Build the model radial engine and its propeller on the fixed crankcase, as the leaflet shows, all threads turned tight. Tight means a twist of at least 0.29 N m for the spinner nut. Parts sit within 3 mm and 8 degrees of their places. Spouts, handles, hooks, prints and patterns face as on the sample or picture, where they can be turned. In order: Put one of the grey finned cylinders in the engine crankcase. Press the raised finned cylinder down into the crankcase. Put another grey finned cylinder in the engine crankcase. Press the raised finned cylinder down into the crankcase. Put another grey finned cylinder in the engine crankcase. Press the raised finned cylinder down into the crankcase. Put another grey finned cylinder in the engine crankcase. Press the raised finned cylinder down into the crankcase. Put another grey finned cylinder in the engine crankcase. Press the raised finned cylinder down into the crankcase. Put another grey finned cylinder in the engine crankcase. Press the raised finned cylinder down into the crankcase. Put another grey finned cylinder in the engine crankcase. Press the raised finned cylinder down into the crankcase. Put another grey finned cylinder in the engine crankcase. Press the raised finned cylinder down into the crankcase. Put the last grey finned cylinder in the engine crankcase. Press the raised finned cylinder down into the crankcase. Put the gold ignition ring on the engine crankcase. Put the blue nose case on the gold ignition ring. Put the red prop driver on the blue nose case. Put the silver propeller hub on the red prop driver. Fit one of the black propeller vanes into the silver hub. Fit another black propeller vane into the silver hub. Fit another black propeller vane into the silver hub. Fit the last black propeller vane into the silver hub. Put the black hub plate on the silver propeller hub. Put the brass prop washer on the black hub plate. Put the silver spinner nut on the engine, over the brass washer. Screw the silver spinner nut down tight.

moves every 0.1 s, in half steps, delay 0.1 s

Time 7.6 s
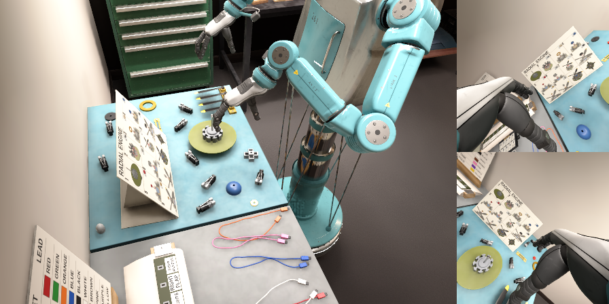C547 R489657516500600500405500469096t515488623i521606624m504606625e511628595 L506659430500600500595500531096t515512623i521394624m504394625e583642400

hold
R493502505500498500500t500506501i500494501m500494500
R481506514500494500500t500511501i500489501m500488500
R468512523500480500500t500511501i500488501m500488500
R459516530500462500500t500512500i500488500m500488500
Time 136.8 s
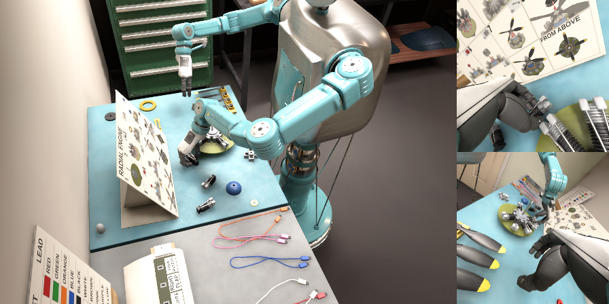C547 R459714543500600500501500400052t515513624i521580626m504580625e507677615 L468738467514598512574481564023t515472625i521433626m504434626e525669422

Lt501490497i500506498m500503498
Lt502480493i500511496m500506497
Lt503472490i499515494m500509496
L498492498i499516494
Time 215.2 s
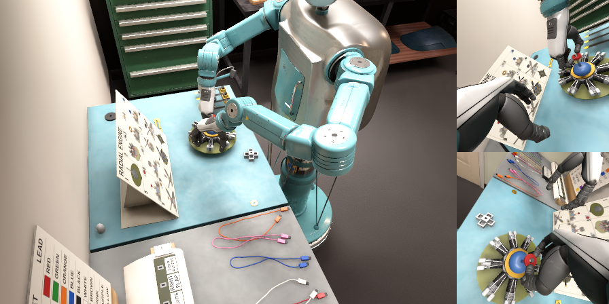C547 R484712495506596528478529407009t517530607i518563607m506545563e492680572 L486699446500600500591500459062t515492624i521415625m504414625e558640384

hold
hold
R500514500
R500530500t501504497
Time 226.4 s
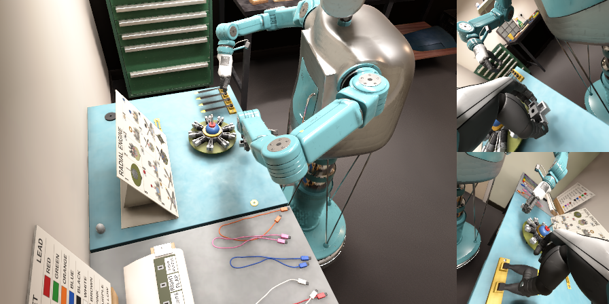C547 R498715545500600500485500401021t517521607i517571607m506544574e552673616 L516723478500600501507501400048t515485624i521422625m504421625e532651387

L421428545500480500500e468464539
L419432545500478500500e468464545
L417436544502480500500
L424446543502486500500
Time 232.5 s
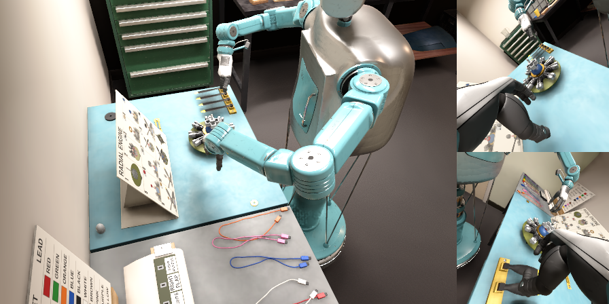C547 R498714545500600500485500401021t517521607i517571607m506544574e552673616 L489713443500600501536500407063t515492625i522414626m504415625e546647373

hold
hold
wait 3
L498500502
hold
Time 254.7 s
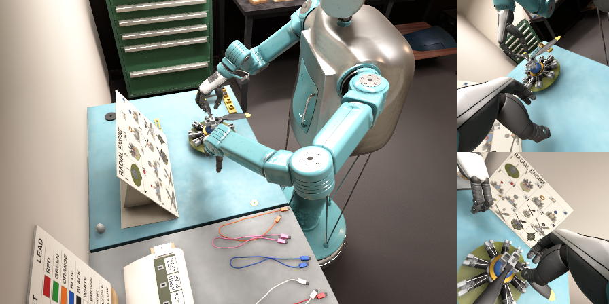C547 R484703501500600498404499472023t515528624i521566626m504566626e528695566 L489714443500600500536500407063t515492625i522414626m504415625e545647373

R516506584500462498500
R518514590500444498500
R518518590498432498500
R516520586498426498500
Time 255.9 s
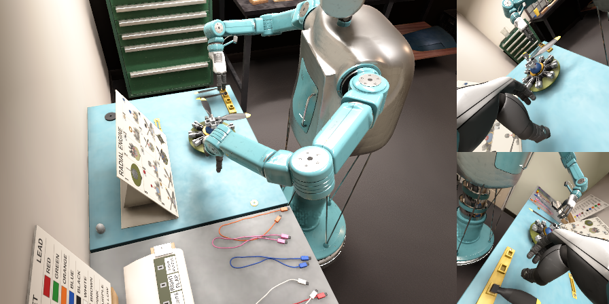C547 R494716555505600501512500401023t515528624i521566626m504566626e547677611 L489714443500600500536500407063t515492625i522414626m504415625e545647373

R511546551502474498500
R507538529
R503524510
hold
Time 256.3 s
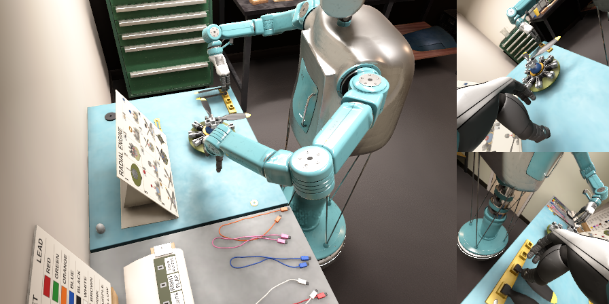C547 R496725564505600503528501404023t515528624i521566626m504566626e548677612 L489714443500600500536500407063t515492625i522414626m504415625e545647373

R500502500500500500500
hold
hold
R500516500
R500534502
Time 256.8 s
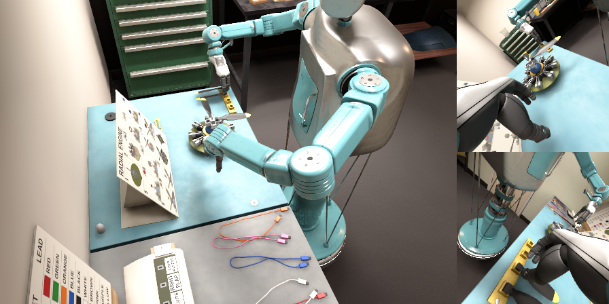C547 R496726564505600503528501404023t515528624i521566626m504566626e548678612 L489714443500600500536500407063t515492625i522414626m504415625e545647373

R502538502500498500500
R502532500
R500518500
R500506500
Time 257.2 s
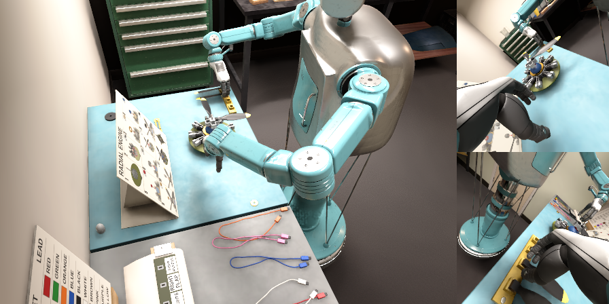C547 R496733564505600503528501404023t515528624i521566626m504566626e549680610 L489714443500600500536500407063t515492625i522414626m504415625e545647373

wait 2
Rt500505500i500494500m501494500
hold
Rt500505500i500494500m500494500
Rt500504500i500494500m500494500
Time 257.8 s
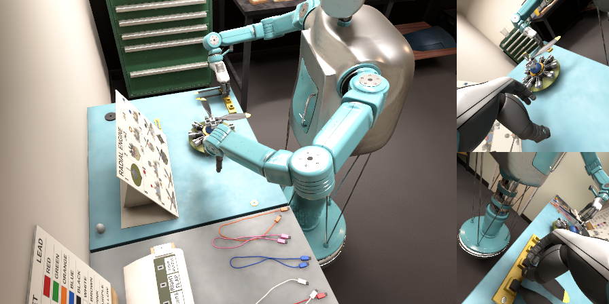C547 R496733564505600503528501404016t515531624i521562626m504562626e549680610 L489714443500600500536500407063t515492625i522414626m504415625e545647373

Rt500504500i500499500m500497500
Rt500502499i500497499m500498499
Rt501508497i499493497m500497497
Rt502514495i499489496m500494497
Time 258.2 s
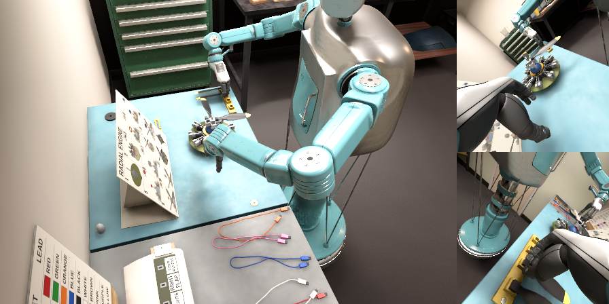C547 R496733564505600503528501404011t515533625i521560626m504559626e549680610 L489714443500600500536500407063t515492625i522414626m504415625e545647373

R500494502t502516494i499488495 L501494494
R498482500i499489496 L502486482
R498470500t501515495 L503472464
R498466500 L505460446
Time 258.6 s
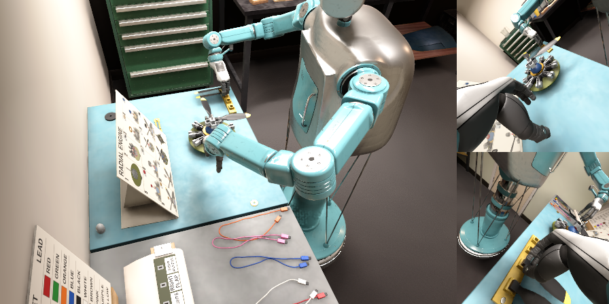C547 R496732564505600503528501404008t515535624i521558625m504558625e549680610 L489713442500600500536500407063t515492625i522414626m504415625e547647372

R505454494i500489496 L508452436
R513436487500496500500 L506452434
R529422471500486502500 L505460444e530480483
R545420452500472502500 L504470460
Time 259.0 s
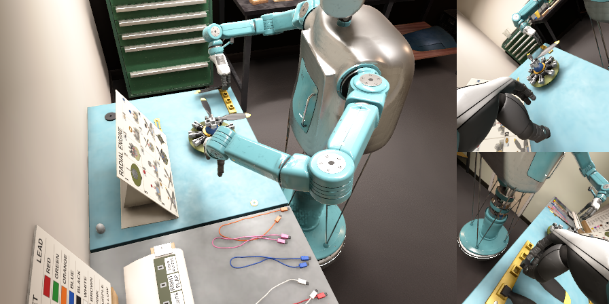C547 R497722563505600503529501404008t515535624i521558625m504558625e548676612 L490704429500600500536500407063t515492625i522414626m504415625e555644367

R554428435500458500500 L502482476
R557442425498448500500e454504472 L501492490
R550454416498442500500e437496464
R543464410496440500500e422486452
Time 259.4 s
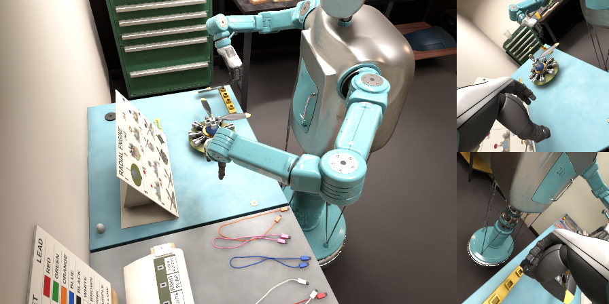C547 R508706551502600504555502416008t515535624i521558625m504558625e543675610 L491699423500600500536500407063t515492625i522414626m504415625e558641365

R533472403496438500500e412482435
R522478398496438500500e405478417
R506484396498438500500e405470401
R488492396498440500500e410458389
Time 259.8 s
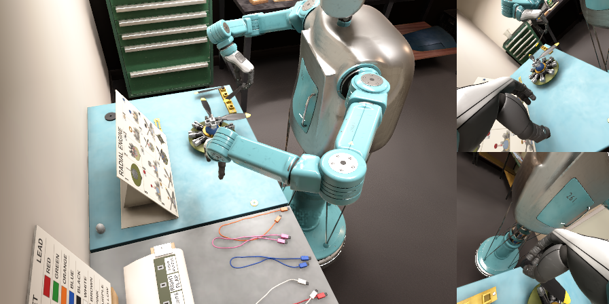C547 R515700530500600503586501449008t515535624i521558625m504558625e525671597 L491699423500600500536500407063t515492625i522414626m504415625e558641365

R471498399496440498500e419448380
R457502403496438498500e434440375
R442506410496442500500e448434370
R430512417496446502500e464430368
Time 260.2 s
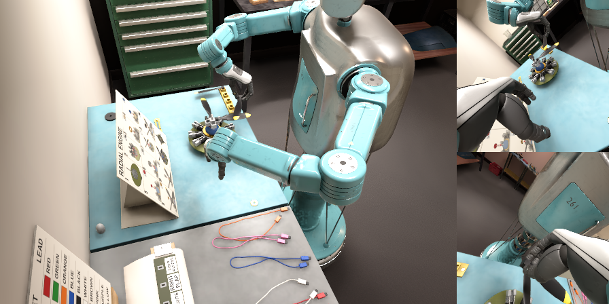C547 R510699509501600502600499492008t515535624i521558625m504558625e508661571 L491699423500600500536500407063t515492625i522414626m504415625e558641365

R421518426498456502500e482440370
R418524436498470502500e500460375
R426528451498482502500e512486391
R449530469e515502423
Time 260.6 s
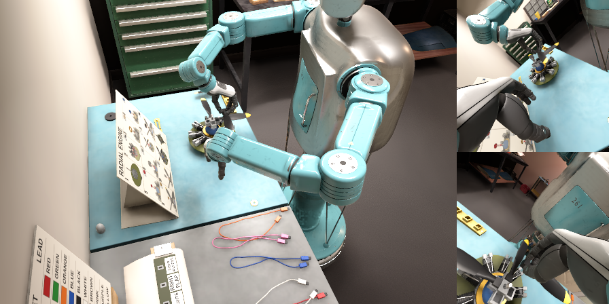C547 R494703493501600501597499524008t515535624i521558625m504558625e503649543 L491699423500600500536500407063t515492625i522414626m504415625e558641365

R471526485 L500500500
hold
hold
hold
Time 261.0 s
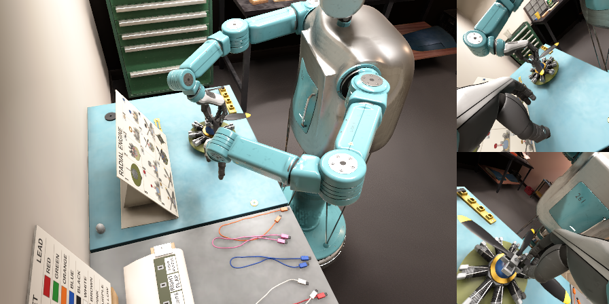C547 R487707488500600500596500528008t515535624i521558625m504558625e506649532 L491699423500600500536500407063t515492625i522414626m504415625e558642365

R500504502502498504500
R502508504501496506500
R502510504
R500512502500498502500m501494497
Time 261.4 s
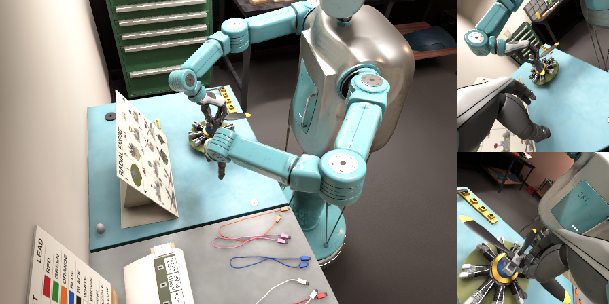C547 R487708489498600501596502529008t515535624i521558625m504558625e506649533 L491699423500600500536500407063t515492625i522414626m504415625e558642365

R500514500
R500516500
R500516500
R500514500
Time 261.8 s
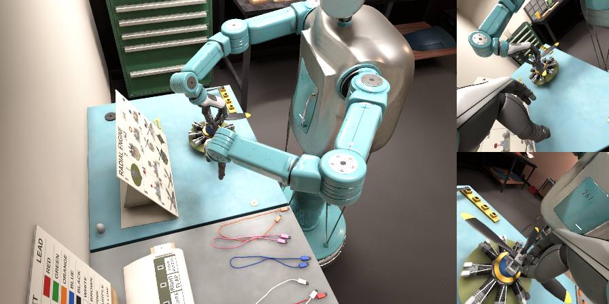C547 R487711489497600501595503530008t515535624i521558625m505558625e506651533 L491699423500600500536500407063t515492625i522414626m504415625e558642365

R500510500
hold
hold
R498506500t501508498i500495499m500497499
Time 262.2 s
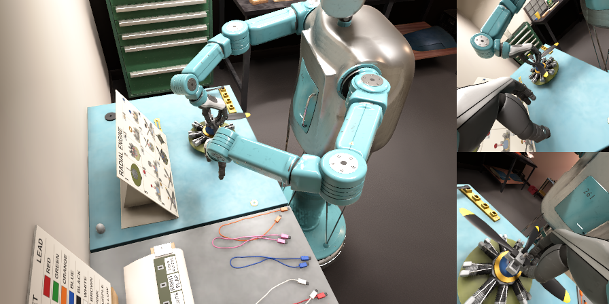C547 R487712489497600501595503530008t515534624i521557625m505558625e506652532 L491699423500600500536500407063t515492625i522414626m504415625e558642365

R498504500t500501500i500500501m500500501
Rt500499500i500501500m500501500
R498502502t500499500i500502500m500502500
Rt500498499i500503499m500502499
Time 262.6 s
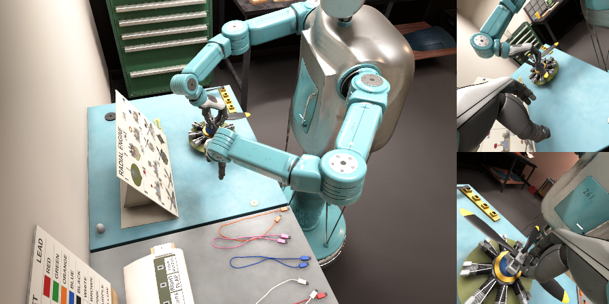C547 R487712489497600501595503530011t515533624i521558626m505559626e506652532 L491699423500600500536500407063t515492625i522414626m504415625e558642365

R500496500t500498500i500503500m500503500
R500488500t500496500i500505500m500504500
R500478500t500498500m500504500
R502476500t500498500i500503500
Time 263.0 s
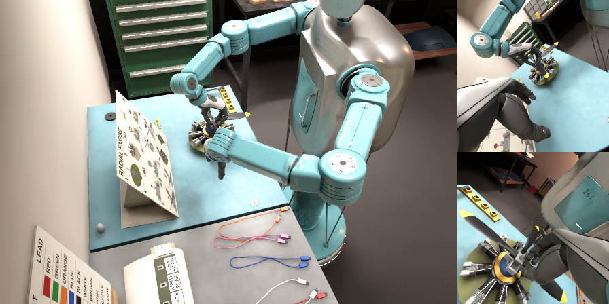C547 R487711489497600501595503530017t515530624i521562625m505562625e506651533 L491699423500600500536500407063t515492625i522414626m504415625e558642365

R502478500i500502500
R500488500
R500496500
hold
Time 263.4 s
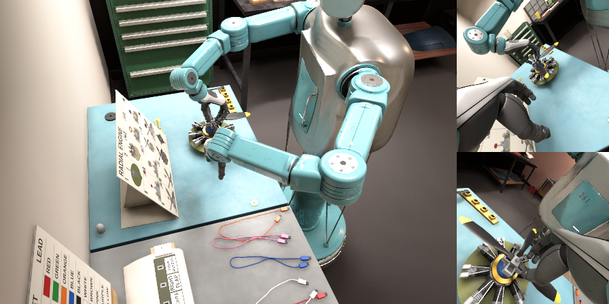C547 R487707489497600501595503530021t515529624i521565625m505565625e505649534 L491699423500600500536500407063t515492625i522414626m504415625e558642365

hold
R500480502t501499500i500501500m499501500
R501460510500502500500
R502458538500508500500e485462553
R505470571502516500500e483464589
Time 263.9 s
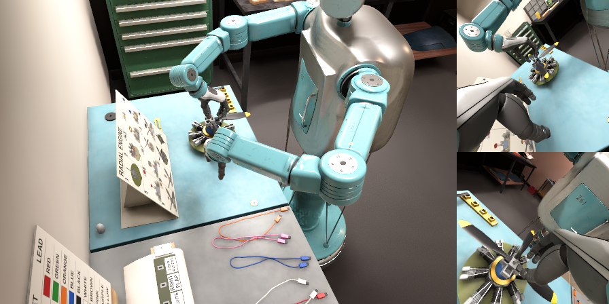C547 R487703490497600501595503530023t515528624i521566625m504566625e505647536 L491699423500600500536500407063t515492625i522414626m504415625e558642365

R507486595502532498500e489482617
R508504605500548498500e501502637
R506516605500560498500e513510638
R506522601502566498500e527512633
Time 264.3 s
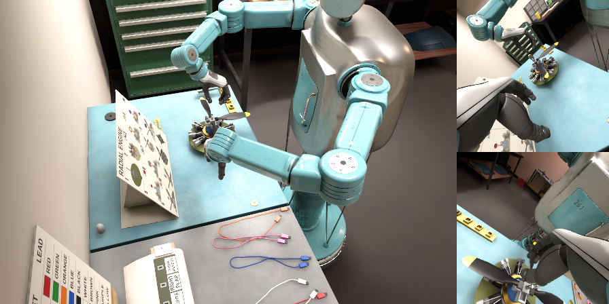C547 R488699508497600502600503508023t515528624i521566625m504566625e502643559 L491699423500600500536500407063t515492625i522414626m504415625e558641365

R507526599502568498500
R507526597500568498500
R507530597500566498500
R505532597502566496500
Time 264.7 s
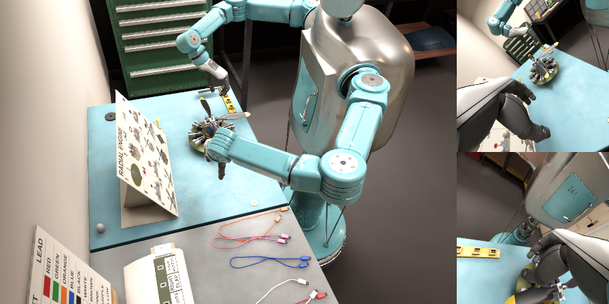C547 R490704529499600504591502459023t515528624i521566625m504566625e510646587 L491699423500600500536500407063t515492625i522414626m504415625e558641365

R505534597502568496500
R507534595500568498500
R507538597500564500500
R507542597500558498500
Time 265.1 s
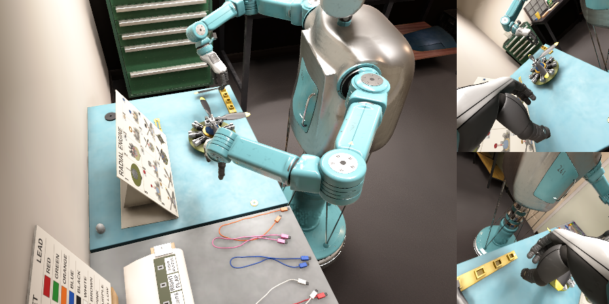C547 R491711549503600504561501421023t515528624i521566625m504566625e526648607 L491699423500600500536500407063t515492625i522414626m504415625e558641365

R507546595500546498500
R506546589500530500500
R504542567500516500500
R502534540
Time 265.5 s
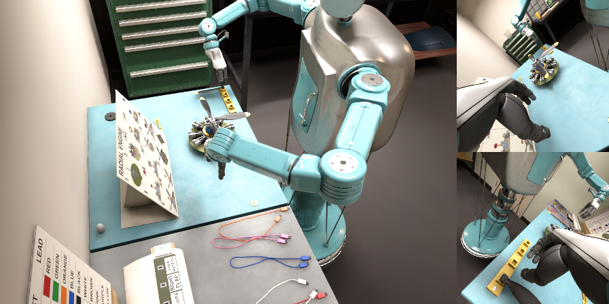C547 R493721570505600502530501405023t515528624i521566625m504566625e540650618 L491699423500600500536500407063t515492625i522414626m504415625e558641365

R500520516
hold
hold
hold
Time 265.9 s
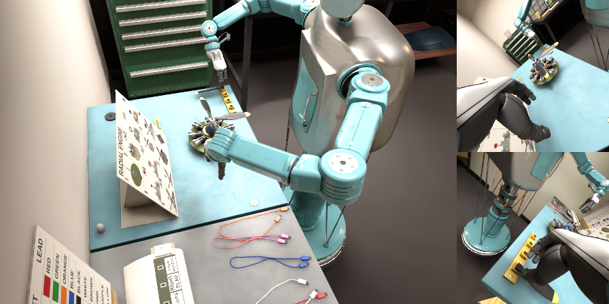C547 R493726575506600502528500404023t515528624i521566625m504566625e541651618 L491699423500600500536500407063t515492625i522414626m504415625e558641365

hold
R500518500e494498497
R500536502502500502500
R502538502
R502532502500500500500
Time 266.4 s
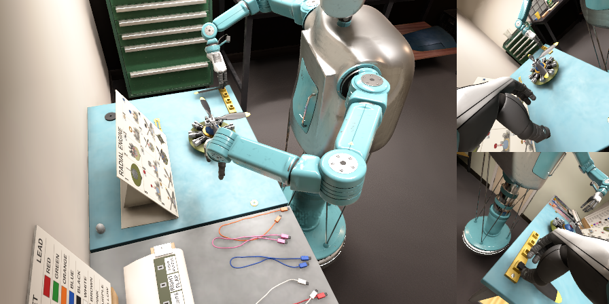C547 R493729575505600503528501404023t515528624i521566625m504566625e540651618 L491699423500600500536500407063t515492625i522414626m504415625e558642365

R502518502
R500506500
hold
hold
Rt500504500i500496500m500495500
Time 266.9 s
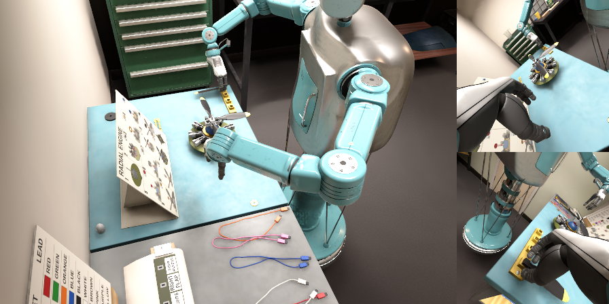C547 R493733575505600503528501404023t515528624i521566625m504566625e539653617 L491699423500600500536500407063t515492625i522414626m504415625e558642365

hold
Rt500504500m500495500
Rt500503500i500496500m500495500
Rt500503500i500496500m500495500
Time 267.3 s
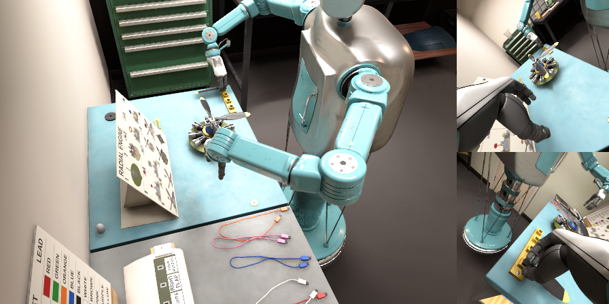C547 R493733575505600503528501404015t516532624i521562625m504561625e539653617 L491699423500600500536500407063t515492625i522414626m504415625e558642365

Rt500503500i500496500m500500499
Rt499504500i500496500
Rt500502500i500499500m501497499
Rt500508498i499495498m501494499
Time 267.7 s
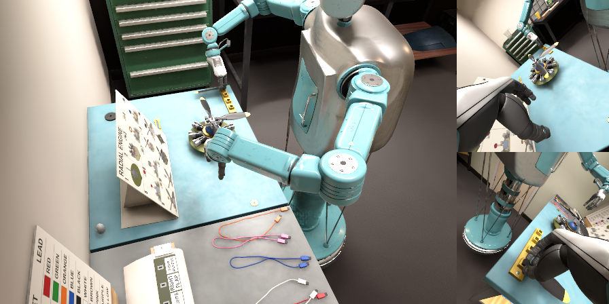C547 R493733575505600503528501404011t515534625i521559626m504561625e539653617 L491699423500600500536500407063t515492625i522414626m504415625e558642365

Rt501514495i499491496m501492498
R500496500t502516494i499490496m500492497
R498484500t502516494i500490496m500492497
R498472500
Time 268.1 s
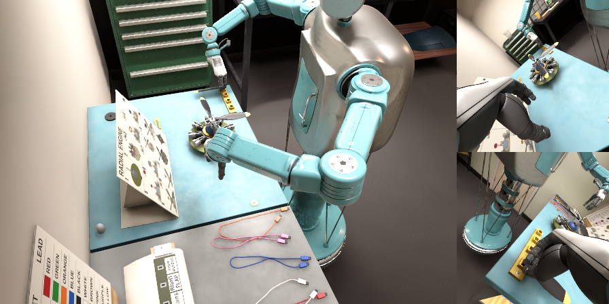C547 R493733575505600503528501404008t516535624i521558625m504558626e539653617 L491699423500600500536500407063t515492625i522414626m504415625e558642365

R498468500
R493462493i499490497
R482450482
R465440463
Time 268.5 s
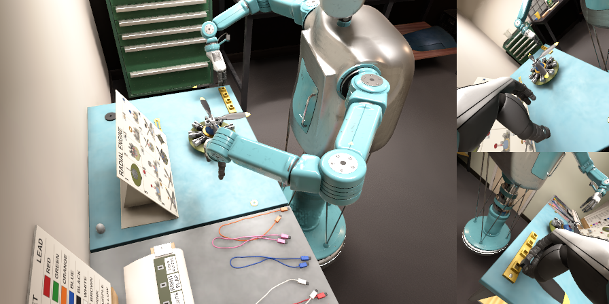C547 R492725574505600503528501404008t516535624i521558625m504558626e540651618 L491699423500600500536500407063t515492625i522414626m504415625e558642365

R450438439
R441442420500500502500e442488460
R440448408e436486452
R447454399498500502500e439490448
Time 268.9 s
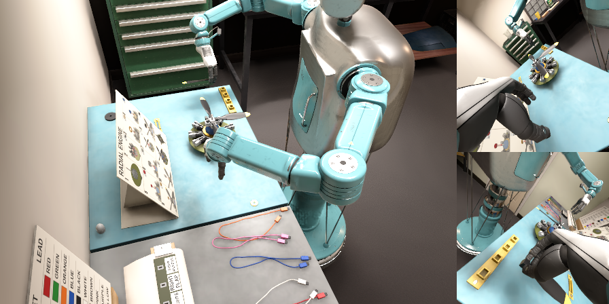C547 R481712560504600503528501404008t516535624i521558625m504558626e532648613 L491699423500600500536500407063t515492625i522414626m504415625e558641365

R456460393498500502500e443494444
R466464390498500504500e447492443
R477468385e451490441
R487474382498500504500e456492440
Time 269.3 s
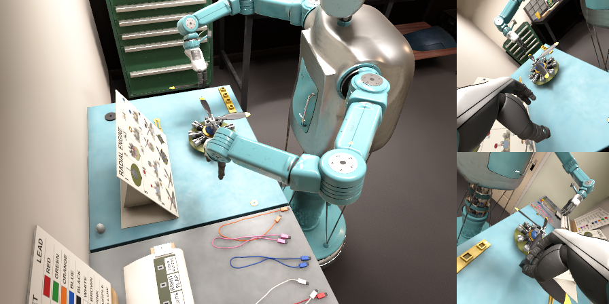C547 R473704537503600502528501404008t516535624i521558625m504558626e519646601 L491699423500600500536500407063t515492625i522414626m504415625e558641365

R495478379e460494438
R505484380e466494438
R517494381498500502500e468498437
R527506388498500504500e475502443
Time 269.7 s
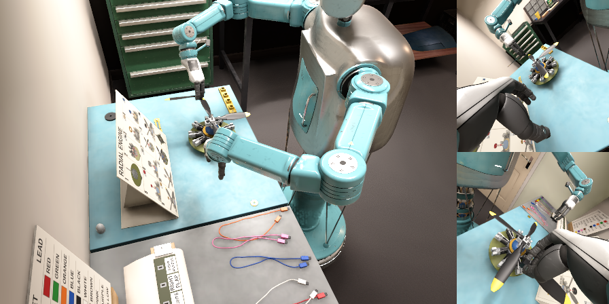C547 R473700512501600501528500404008t516535624i521558625m504558626e510645587 L491699423500600500536500407063t515492625i522414626m504415625e558641365

R533522403e481508450
R529532428
R518536462
R509528485
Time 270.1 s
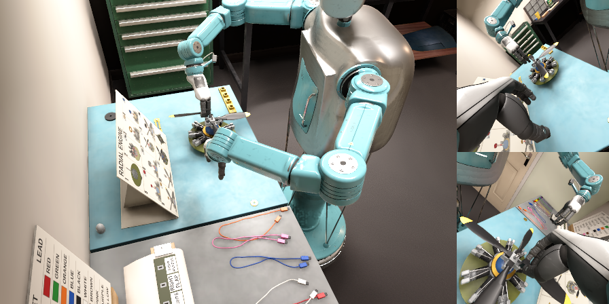C547 R479705493500600501528501404008t516535624i521558625m504558626e506646576 L491699423500600500536500407063t515492625i522414626m504415625e558642365

R504514496
hold
hold
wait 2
R500500500502496498500
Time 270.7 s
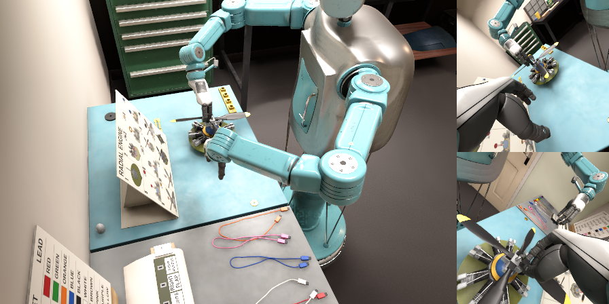C547 R479708492500600500528500404008t516535624i521558625m504558626e506648575 L491699423500600500536500407063t515492625i522414626m504415625e558642365

R500500498504492498500
R500502498504490496500
R500502498504490496500
R500506500
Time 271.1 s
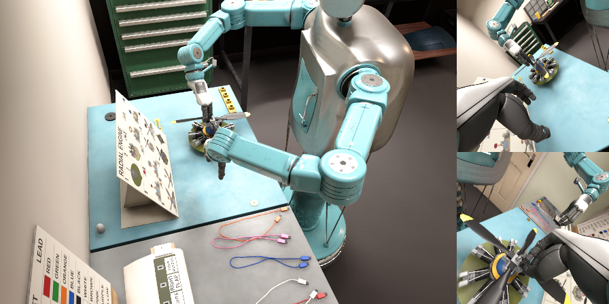C547 R480708492501600502533502406008t516535624i521558625m504558626e505648572 L491699423500600500536500407063t515492625i522414626m504415625e558642365

R500510500
R500514500
R500516500
R500516500
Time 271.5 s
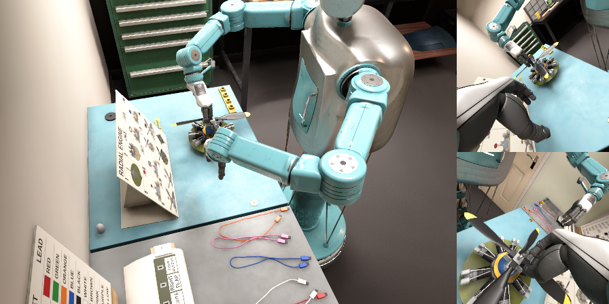C547 R480710492502600504535503406008t516535624i521558625m504558626e505649571 L491699423500600500536500407063t515492625i522414626m504415625e558642365

R500514500
R500508500t500516495m500494498
hold
hold
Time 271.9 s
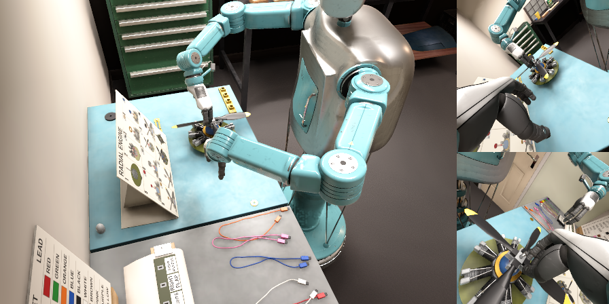C547 R480712492502600503535502406008t516535624i521558625m504558626e505651570 L491699423500600500536500407063t515492625i522414626m504415625e558642365

hold
hold
R500502500500498500500
R500502500500496500500
R500502500500496500500
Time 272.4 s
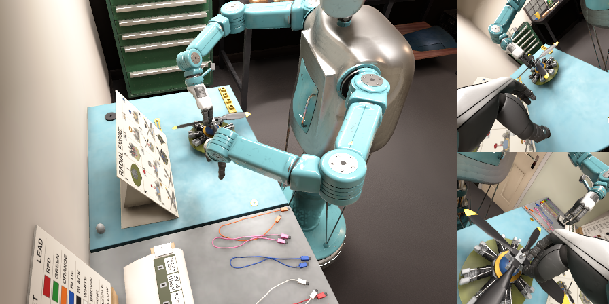C547 R480712492502600503536502407008t516535624i521558625m504558626e505651570 L491699423500600500536500407063t515492625i522414626m504415625e558642365

hold
R500502500500498500500
hold
hold
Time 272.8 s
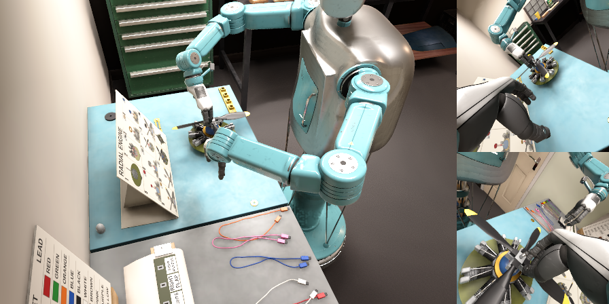C547 R480712492502600503537502407008t516535624i521558625m504558626e505651570 L491699423500600500536500407063t515492625i522414626m504415625e558642365

Rt500512496i499493497m500495498
Rt500504499i500497499m500498499
R500500500t500499500i500501500m500501500
Rt500499500i500501500m500502500
Rt500499500i500502500m500502500
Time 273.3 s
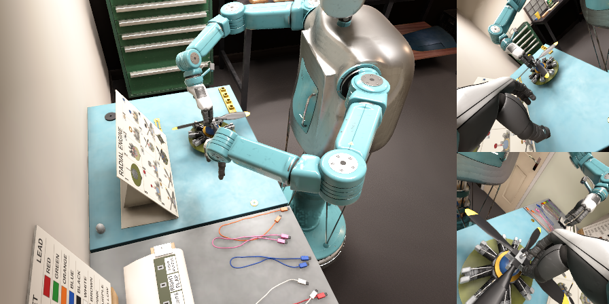C547 R480712492502600503538502407010t516533625i521558625m504558626e505651570 L491699423500600500536500407063t515492625i522414626m504415625e558642365

Rt500498500i500503500m500503500
Rt500495500i500506500m500507500
Rm500506499
Rt500498500
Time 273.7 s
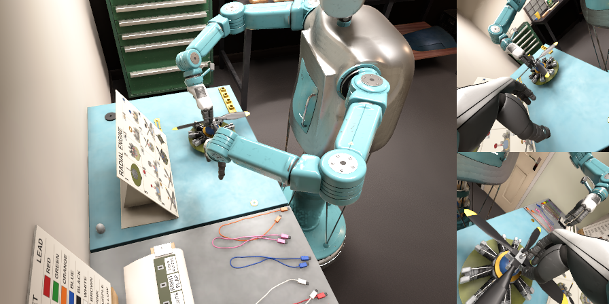C547 R480712492502600503538502407017t516530625i521562625m504562626e505651570 L491699423500600500536500407063t515492625i522414626m504415625e558642365

hold
Rm501500500
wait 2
R500498500
R500494500
